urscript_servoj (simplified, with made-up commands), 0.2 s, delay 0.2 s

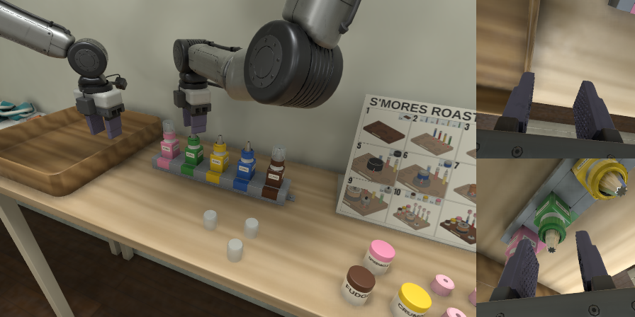R joints -8 -8 -51 88 -12 -89 90, 207 101 152, 0 0 -100, -64 -77 0, 42. L joints -34 47 -34 117 12 -63 49, 98 294 141, 0 0 -100, 0 -100 0, 44. Torso joints 727. Base. Camera -349 -199 422, 82 25 -51, 33 -94 6
right: servoj([-0.1470, -0.1458, -0.8903, 1.5383, -0.2039, -1.5562, 1.5743])
right: rq_move(141)
left: servoj([-0.5929, 0.8283, -0.5961, 2.0490, 0.2152, -1.0936, 0.8599])
left: rq_move(137)
set_torso([0.727])
set_base([0.000, 0.000, 0.0000])

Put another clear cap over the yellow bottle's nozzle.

right: servoj([-0.2079, 0.0747, -0.8927, 1.8675, -0.1189, -1.6783, 1.4268])
left: servoj([-0.5821, 0.5978, -0.7084, 2.0005, -0.0027, -1.1897, 0.8886])
set_base([0.000, 0.000, -0.0001])
